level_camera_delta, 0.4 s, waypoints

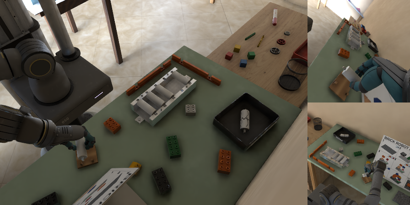R -229 585 301, 0 100 0, 96 0 29, 20, tips 13 21 104, 17 53 105, 4 54 105. Base. Camera 658, -4 80 60, 100 5 0

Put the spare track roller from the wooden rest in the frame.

R609480600500477500485t501513497i500490497m500496499 B500500500
